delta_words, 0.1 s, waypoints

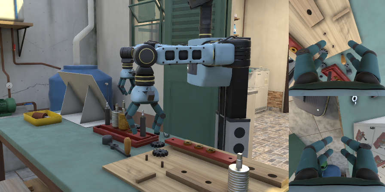R -93 209 1493, 0 100 0, -87 0 -49, 20, tips 19 -18 131, 19 18 131, -19 18 131, -19 -18 131. L 1 223 804, 0 100 0, -98 0 -20, 52, tips 19 34 131, 19 -34 131, -19 -35 131, -19 35 131. Base. Camera 363, 0 15 99, 100 0 0

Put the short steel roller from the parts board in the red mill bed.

R away 1 tipaway 0t500500500i500500500m500501500r500500500 L up 1 away 1 tipaway 0 open 1t500500499i500500500m500499500r500501500 B496510564
